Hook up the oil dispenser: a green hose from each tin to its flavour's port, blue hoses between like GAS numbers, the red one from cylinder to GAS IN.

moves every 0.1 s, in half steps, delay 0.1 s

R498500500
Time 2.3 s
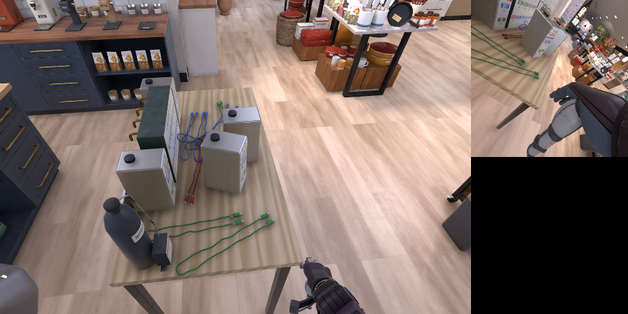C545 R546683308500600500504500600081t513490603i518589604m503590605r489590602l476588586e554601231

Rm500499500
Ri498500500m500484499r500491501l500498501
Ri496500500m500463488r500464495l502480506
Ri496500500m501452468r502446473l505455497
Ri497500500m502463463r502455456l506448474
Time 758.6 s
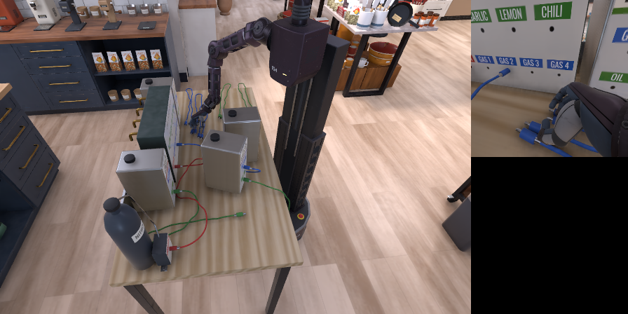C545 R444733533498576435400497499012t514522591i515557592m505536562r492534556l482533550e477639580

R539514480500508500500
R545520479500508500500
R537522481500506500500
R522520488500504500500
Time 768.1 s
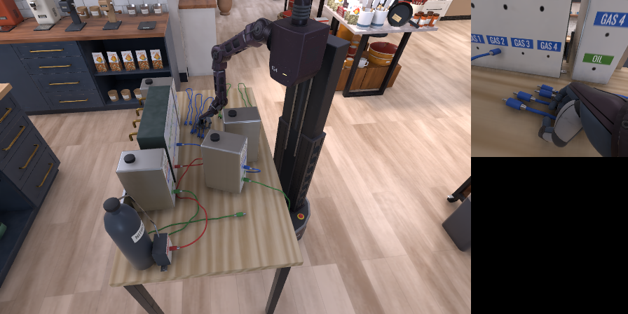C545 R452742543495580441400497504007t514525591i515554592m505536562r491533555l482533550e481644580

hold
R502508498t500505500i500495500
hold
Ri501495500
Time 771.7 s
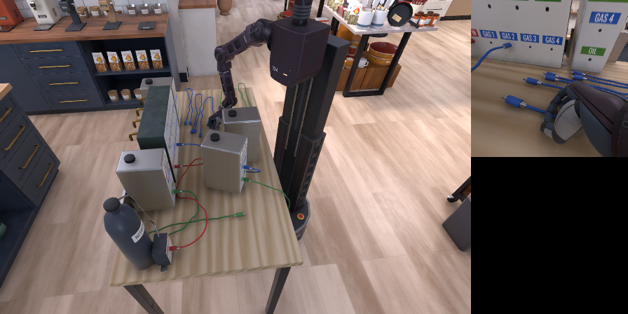C545 R466743545496581441400499504000t515532589i516547591m505538553r492536547l482535542e485645583

Ri501496498
Rt500503499
Rt499499500i500501499m500499503r500500502l501499502
Rt499492502i499508500m500498506r500499503l500499504
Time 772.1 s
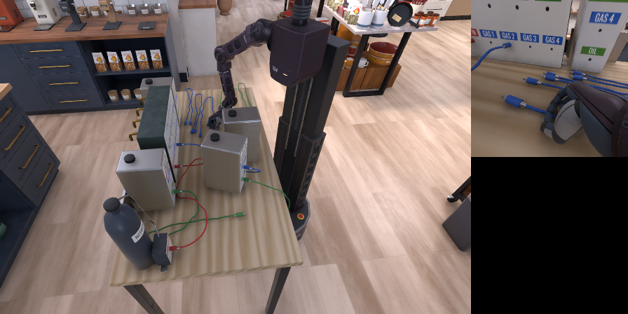C545 R466743545497581441400499504000t515532590i516547591m505538553r492536547l482535542e485645583

Rt499488501i498512500m500499506r500499506l501498506
Rt499489502m500500505r500499505l500499507
Rt499491501m500501505r500499504l500499507
Rt499494500m500500504r500500504l499500505
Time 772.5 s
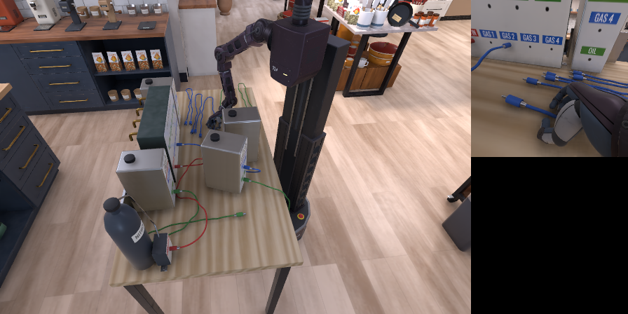C545 R467743545496581441400499505013t515522591i514558591m505536559r492534552l483532547e485645583

Rr500500504l499501505
R497502496t499497500r499500505l499501504
R495496497r499500505l499501504
R491488496t500501500l498501503
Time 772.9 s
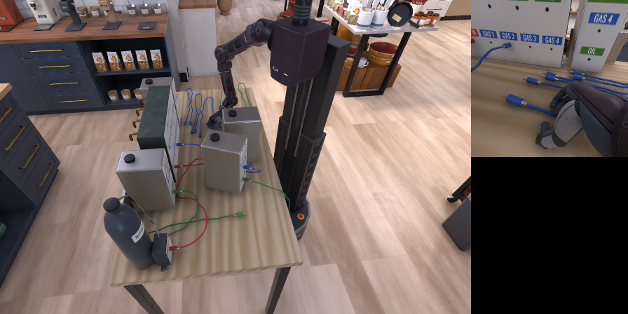C545 R467743545496581442400499505018t514517590i514559591m505536563r492534555l483532550e485645583

R482478493498500502500t500503500r500500503
R472470491r501500500
R457468488r500500498l501500498
R444470482r500500497
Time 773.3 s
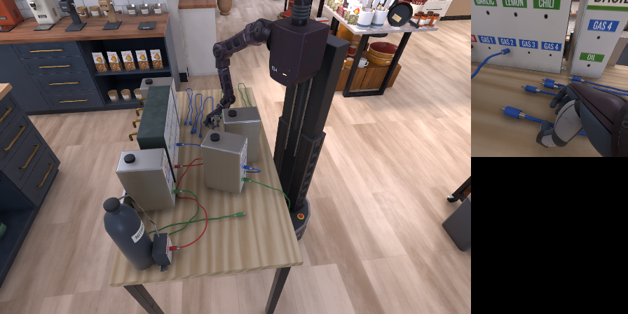C545 R462738544495581441400498505016t514520591i514559591m505536563r492534558l481533553e483642585

R435474482l501500497
R437480481l500500499e480484490
R453486487
R469490490
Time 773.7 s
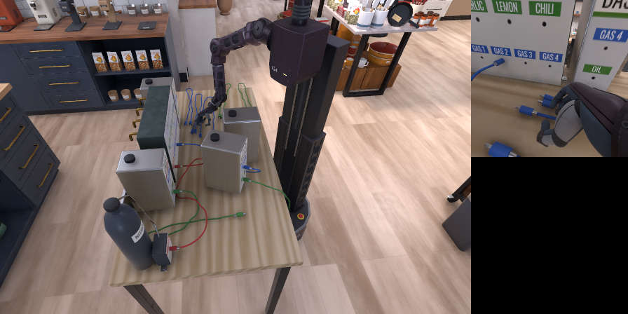C545 R450734541496580441400498505015t514520591i514559591m505536563r491534556l482533550e480637584

hold
hold
hold
R502504487496496501500
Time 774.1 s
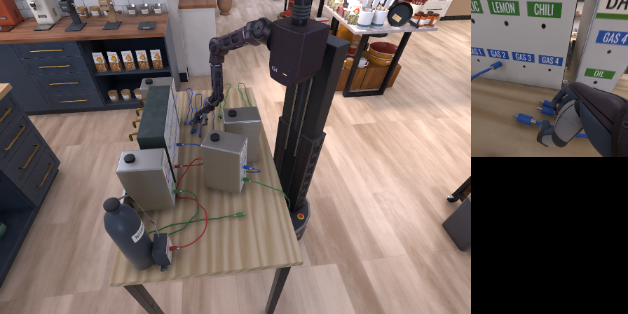C545 R447733540496581441400498505015t514520591i514559591m505536563r491534556l482533550e478636584

R501508473494492501500
R502514459490490502500
R503520453488488502500
R503526463492490502500
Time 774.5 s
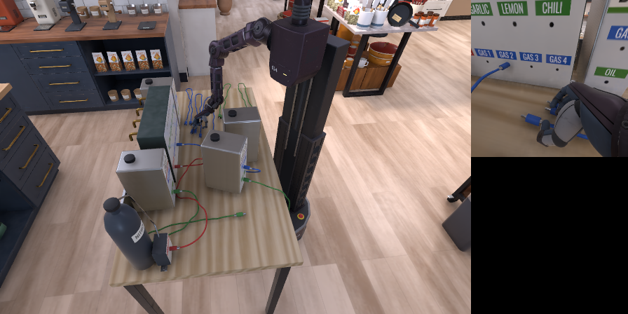C545 R448735534498577437400497500015t514520591i514559591m505536563r491534556l482533550e478639581

R502526479496494501500
R502522491
R502516498
R502508500
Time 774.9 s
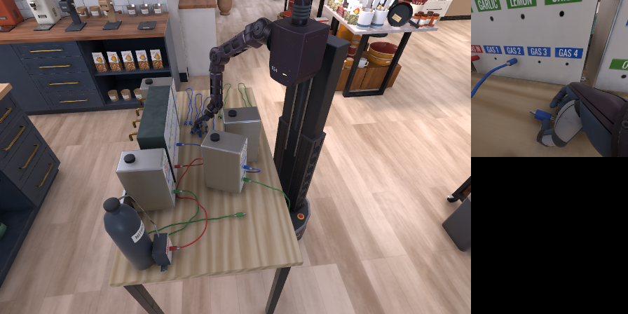C545 R448740530500575434400497496015t514520591i514559591m505536563r491534556l482533550e479645576

R502502500
hold
Rt501505500i501495500
hold
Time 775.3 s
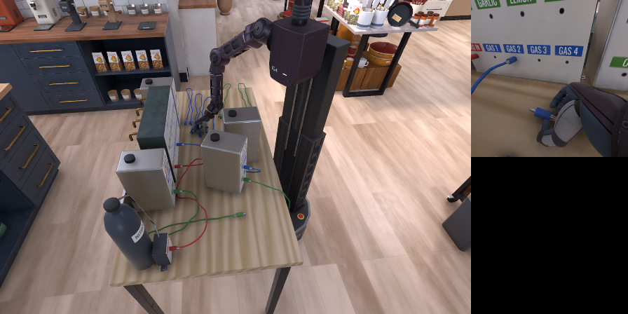C545 R448741530500575434400497496015t514520591i514559591m505536563r491534556l482533550e479646576

hold
Ri500495500
Rt500501500
Rt499497500i500496500
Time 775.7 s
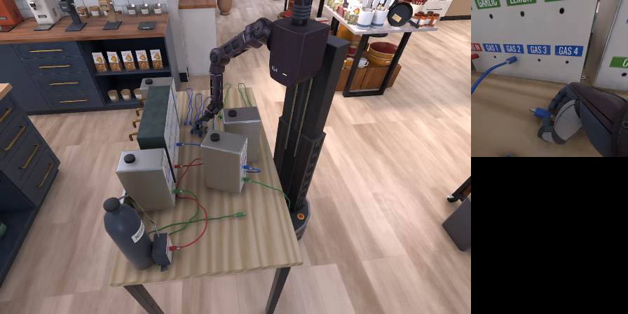C545 R448741530500575434400497496007t515525591i515553591m505536563r491534556l482533550e479646576

Rt499496500i500495500
Ri501495500
Rt500498500i501495500
Ri500495500
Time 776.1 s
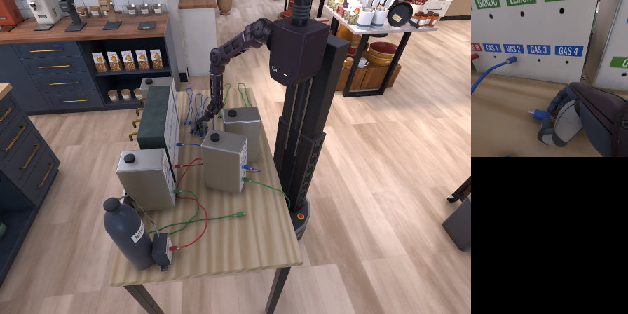C545 R448741530500575434400497496008t514522591i516547592m505536563r491534556l482533550e479646576

Ri500495500
Rt500501500i500499500
R502500498t501509498i502494496m500500499r500500499l501500499
Rt502516494i503488491m500500497r500500497l501500498
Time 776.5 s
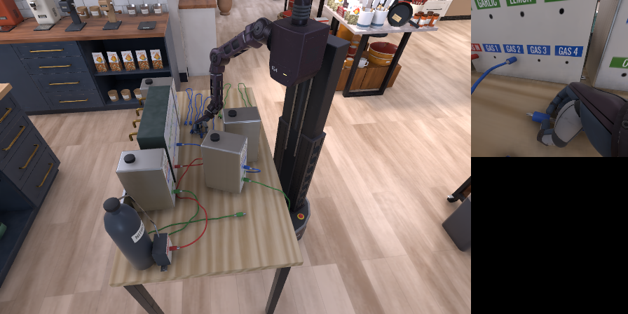C545 R448741531500575434400497496007t514521591i516545592m505536563r491534556l482533550e479646576

Rt502520490i503483487
Rt502520489i503482487m500500497l500500498
R502498498i504481486m500500497r500500498l500500498
R502492498t502520488r500500498
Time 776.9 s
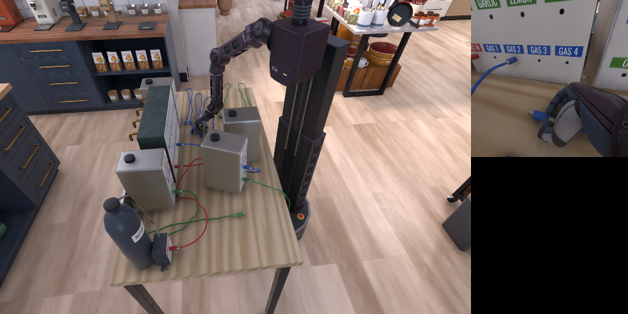C545 R448740530500575434400497496005t515523592i516546593m505536559r492534553l482533548e479646576

R502478498t502521487m500500497r500500498l501500498
R502458498
R502448498m500500497r500500498l500500498
R502450498
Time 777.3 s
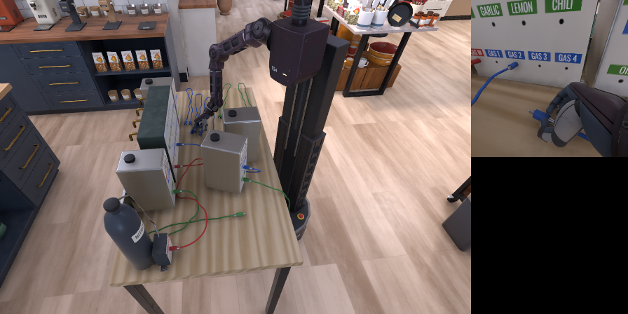C545 R448735530500576435400497496005t516523593i516545593m506536556r492533551l483533546e478642579

R502462498
Rm500501498r500501498l500501498
hold
hold
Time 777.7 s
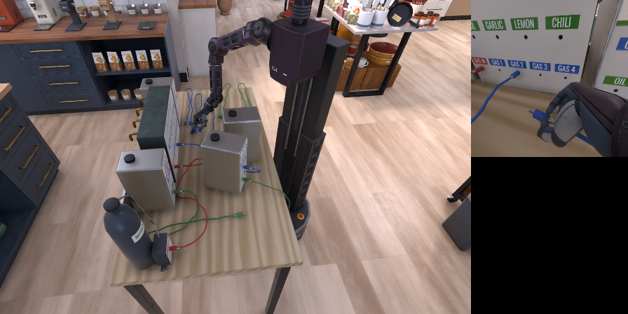C545 R448729530500576434400497496005t516523593i516545593m506537554r492534549l482534544e478636583

R501496494497500496500
R502492487497502494500
R500486480496504489500r500501499l500501499
R501482471495504485500
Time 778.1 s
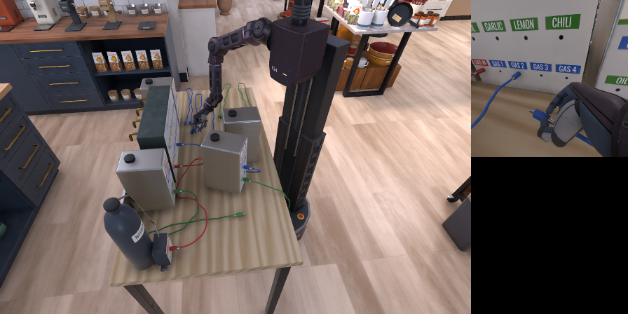C545 R448728529502574433400499497006t516523593i516545593m506537553r492534548l482534543e477636583

R501476463492504479500t501517490i502489492
R504470455489504476500t501515492r500501500
R503470453489504474500i503489491
R502480469493502483500t502515491
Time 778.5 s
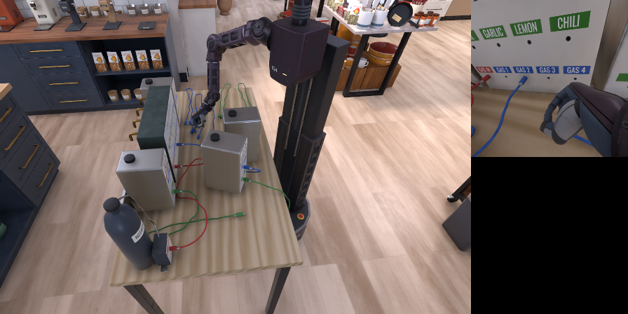C545 R449723521511569428401515499000t516532589i517539590m506537553r492535547l482535542e476633583

Ri503488490
hold
Rt501511494i502492494m500501498r499501498l500501499
R502500502t500508495i501495495m500500499r499500499l500500499
R501502504503500504500t500500498i500505499m500499502r500499502l500500501
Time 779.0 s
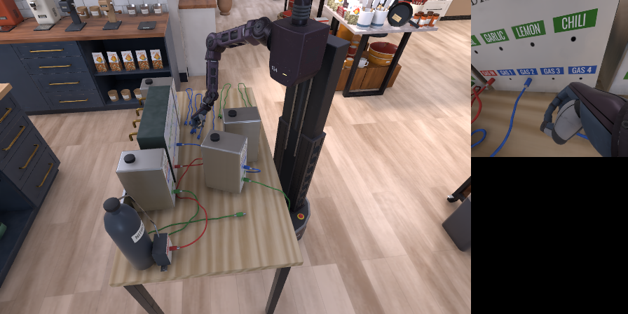C545 R449721519514567427402520500000t516532589i517539590m506538552r492536547l481536542e475631583

R500504512503500506500t499490501i498517502m500498506r500497505l501497505
R499506518503502507500t499485502i498521503m500500508r500498507l501498506
R499510527504502511500t499487502i498516503m500500507r500499505
R498514533507502515500t499493501m500500505l500500502
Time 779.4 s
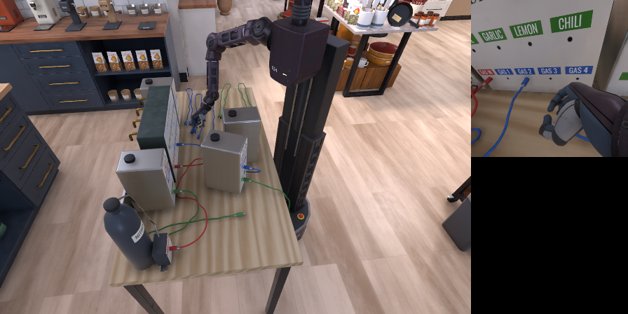C545 R448722521511568428401517500007t515525590i515553591m506536557r492534551l482534546e476632584

R499518539507502515500m500500503r500500502l500500501
R499522539507500517500t500501500l500500501
R501524536507500515500t500501500i499499500r500500502
R500524531507502513500l500500501
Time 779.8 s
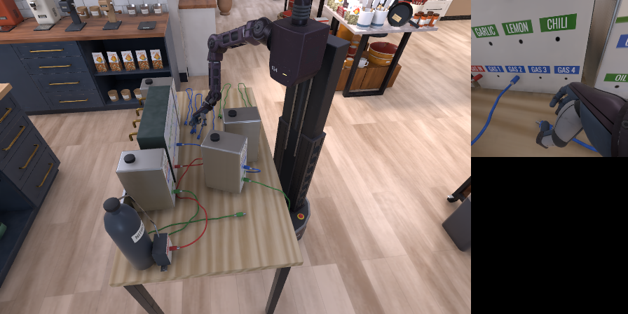C545 R447726529503572431400506502017t514518591i515560592m506537562r492534554l482533548e477634584

R499522525506502511500t500501500
R499520516505502507500
R500514510
R501512504502500502500l501500501
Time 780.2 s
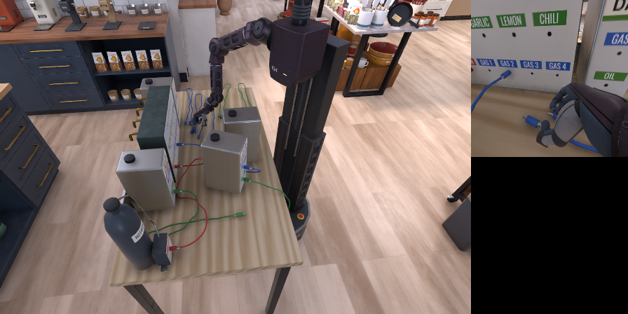C545 R447731535497575434400498503016t514520591i514559592m506537562r492534555l482533549e479637583

R500508500500500502500
hold
Rl500499500
hold
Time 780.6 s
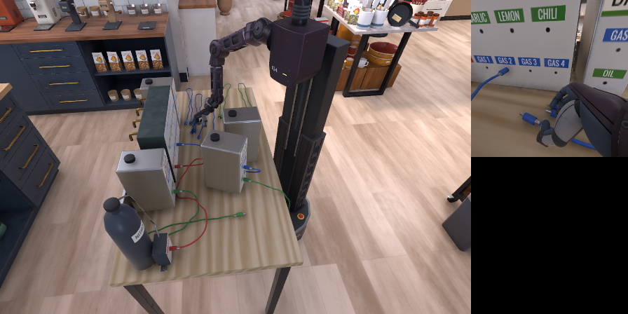C545 R447732535496575434400497503015t514520591i514559592m506537562r492534555l482533550e479639583

hold
R502504487500504500500
R499508476500508500500
R501516461502510500500
R500524457502512500500
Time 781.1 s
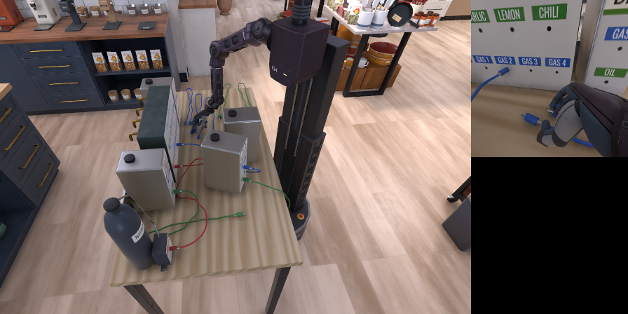C545 R447733533494575434400497505015t514520591i514559592m506537562r492534555l482533550e479640581

R499528465500510500500
R501528482
R501522494
R502516498
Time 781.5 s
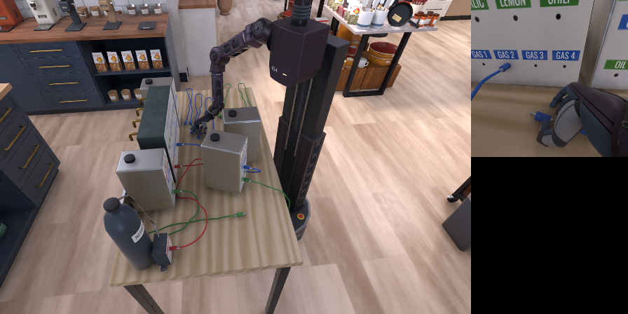C545 R446739527491575435401498511015t514520591i514559592m506537562r492534555l482533550e480646576

hold
hold
hold
Rt501505500i501494500
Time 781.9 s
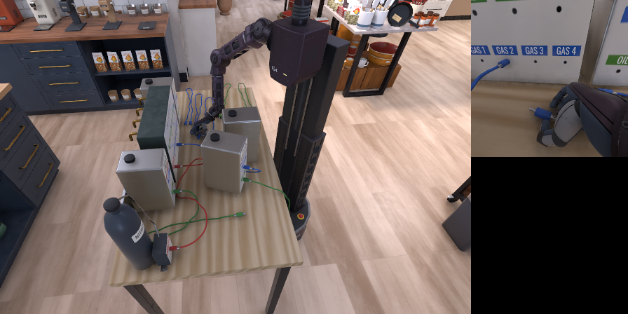C545 R446741527491575435401498511015t514520591i514559592m506537562r492534555l482533550e480648575

hold
hold
Rt500502500i501494500
Rt500501500i501494500
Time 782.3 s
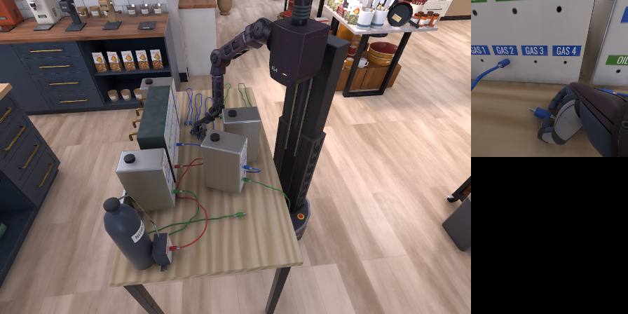C545 R446741527491575435401498511008t515524591i515554592m506537562r492534555l482533550e480648575

Rt499497500
Rt499496500i500494500
Rt500502499i500496498
Rt501511496i501491494m500500498r500500498l500501499
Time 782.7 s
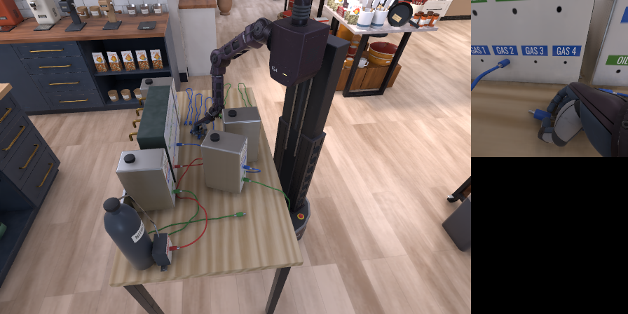C545 R446741527491575435401498511007t514523591i516548592m506537562r492534555l482533550e480648575

Rt502518492i503487490m500500497l501500498
R502496500t503520490i504484488r500500497
R502492500i504483488m500500497l501500498
R502478498m500500497r500500498l500500498
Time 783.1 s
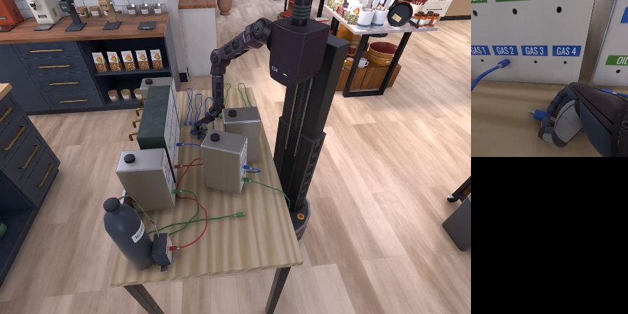C545 R446740527491575435401498511005t514524592i515547592m506537560r492533554l482533548e480648575

R500460498t502520488r500500498
R500448498m500500497r500500498l500500498
R502450498
R502462498m500500498r500500498l500501498
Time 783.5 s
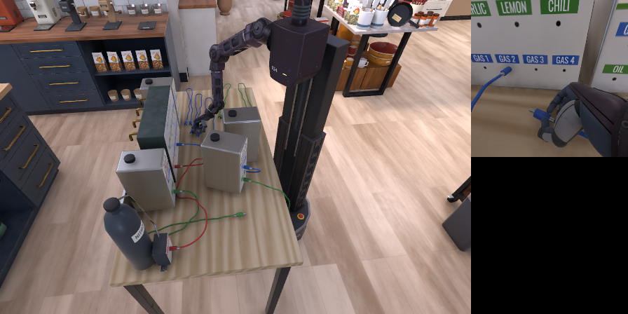C545 R446734527491576435401498512005t515524592i516546592m506537556r492533551l482533546e479642579

R502480498500500500500m500500498r500500498
hold
hold
Rm500501499r500501499l500501499
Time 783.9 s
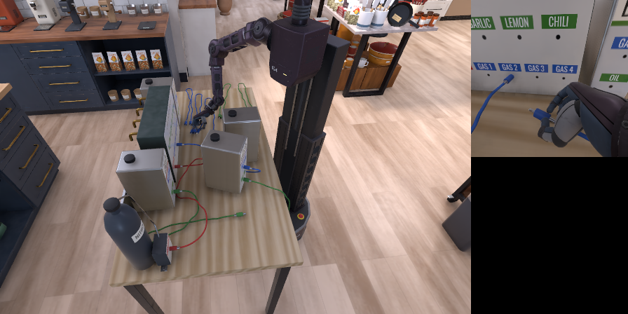C545 R446729527490576435401498512005t515524593i516547592m506537554r492533549l482534544e478638581

R502502498
R502508500
R502518500
R500530498r500501499
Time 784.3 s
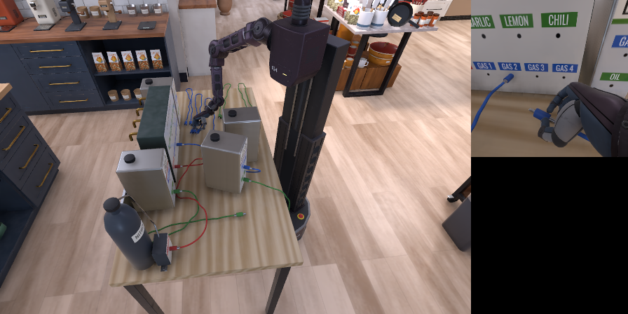C545 R446730527491575435401498512006t515524593i516547592m506538553r492534548l482535543e478639581

R502538498
R502538498
R502532498
R502522500
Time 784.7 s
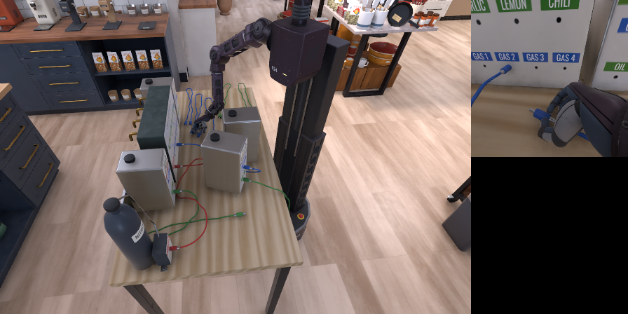C545 R446737527491575435401498511006t515524593i516546592m506538553r492535547l482535543e479644577

R502514500r499501499
R500506500
hold
hold
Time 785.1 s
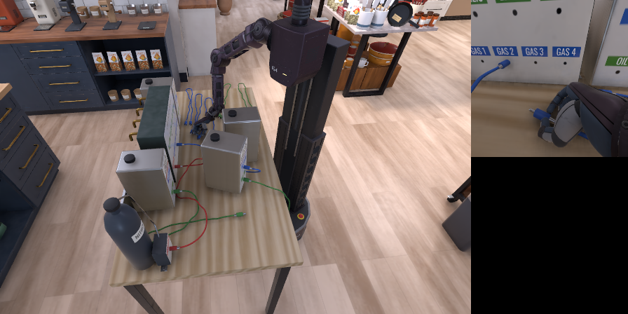C545 R446740527491575435401498512006t515524593i516546592m506538553r491536547l482535543e480647575

hold
Rt501511494i502491495
Rt501500500i500499500
Rt500498500i499502500
Rt499486502i497516503m500499503r500499502l500500501
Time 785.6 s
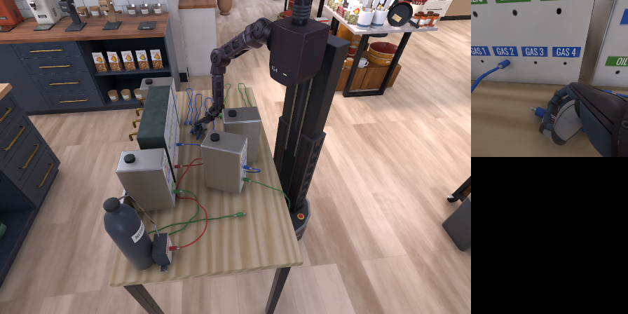C545 R446740527490575435401497512000t516529590i517542589m506538553r491536547l482535543e480647575

Rt498488500i497522501m500500505r500499503l501498503
Rt498493499i496522500r500498506l501498504
Rt499498499i497517500m499500505l500499502
Ri499503500m499499504l500500501
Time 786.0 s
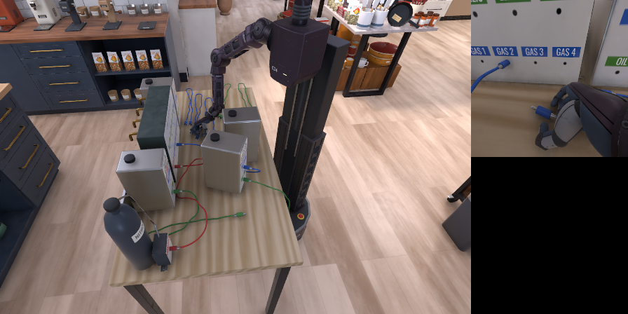C545 R446740527491576435401498512023t514516591i513565591m506538557r491534551l482533546e480647575

R502496498t500501499i500496501m500499504r500500502l500500501
R502490498i501494501
R502480502r500500502
R502470508500498502500i500498500m500500501l500500501
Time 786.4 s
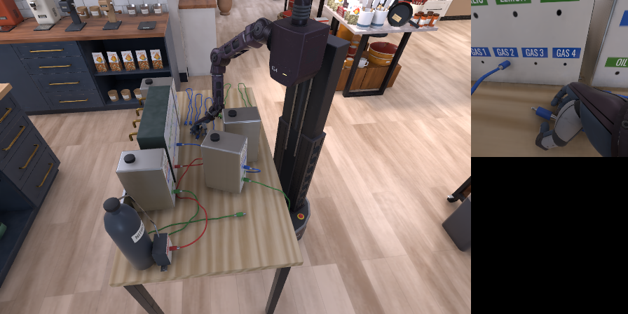C545 R446739527491576435401498512021t514517590i514563591m505537562r491534554l482533548e480647576

R502466520500494502500r500500502l500500501
R502466532500490500500l500500501
R503472536500488500500l501500501
R504480530500490500500l501500501
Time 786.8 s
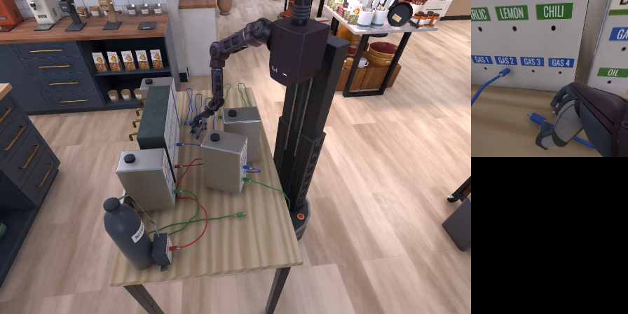C545 R446732532493576435400497507020t514517590i514562591m505536562r491533556l482533549e479641581

R503488518500494500500
Rl500500501
hold
hold
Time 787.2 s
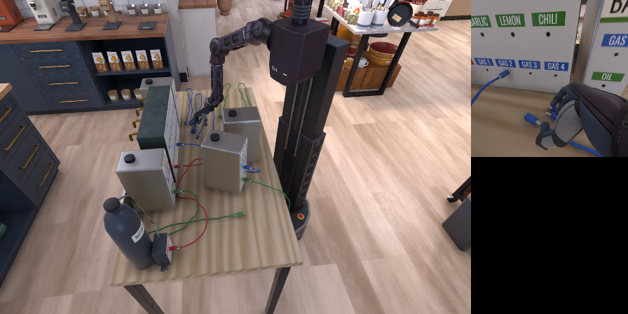C545 R447730535495576435400497503020t514517590i514562591m505536562r491534556l482533550e479637584

Rt500500501i500501502
Rt500496507i499506508
Rt501486513i499516513
Rt499477512i499521510
Rt500477506i501517505
Rt499485501i501511500
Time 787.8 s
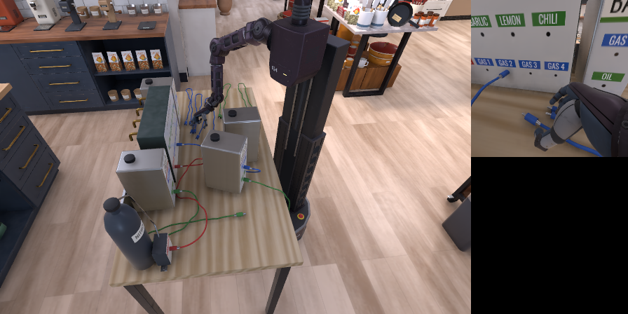C545 R447730535495576435400497503040t514505603i512578604m505536562r491534556l482533550e479637584

Rt499493499
hold
Ri500501500
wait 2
Rt500515501i499488501
Rt500516501
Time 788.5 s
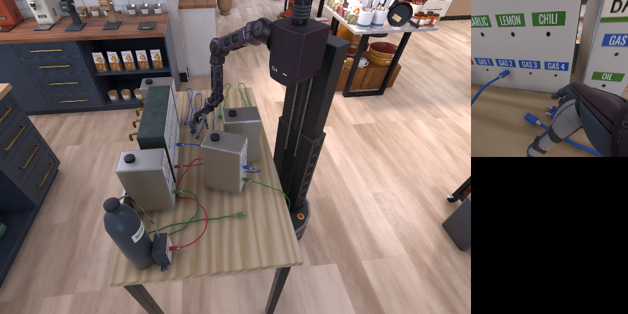C545 R447730535495576435400497503061t512490603i513589604m505536562r491534556l482533550e479637584

Rt500514501i500487501
Rt500511500i500488500
Rt500513500i500487500
Rt500513500i500488500
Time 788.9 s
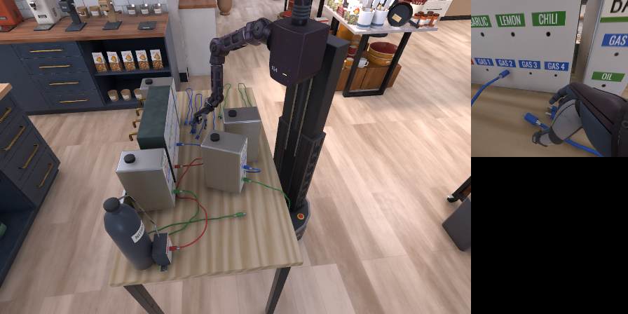C545 R447730535495576435400497503037t513506605i513574605m505536562r491534556l482533550e479637584

Rt500507500i500492500
Rt501505499i501493499m500500499r500500499
Rt500500499i500497500m499500500
Rt500502500i500497500m499500500
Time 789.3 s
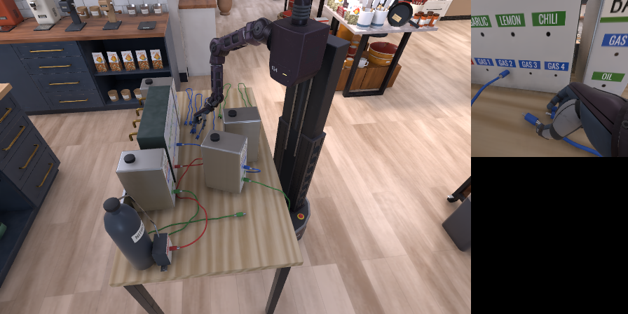C545 R447730535495576435400497503019t513518605i513561605m505536562r491534556l482533550e479637584

Rt501513497i502487497m500500499r500500499l500500499
Rt500502500i500497500m501500500r500500501l501500500
Rt501513497i501487497m501500499r500500499l500500499
Rt499494502i498506502m500500501r500500501l500500501
